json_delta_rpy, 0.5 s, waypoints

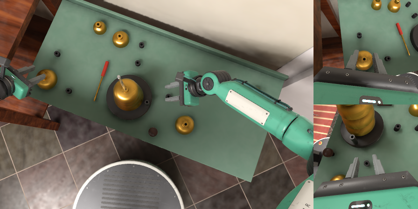R 561 -132 67, -7 64 -77, 99 10 -1, 35. L 583 333 94, 54 -36 -76, -56 -83 0, 38. Base. Camera 368 -99 1081, 14 1 -99, 9 -100 1

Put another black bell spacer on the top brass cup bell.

{"right": {"position": {"x": -2.6, "y": 1.5, "z": -50.1}}, "left": {"position": {"x": -0.1, "y": 0.0, "z": 0.0}}}
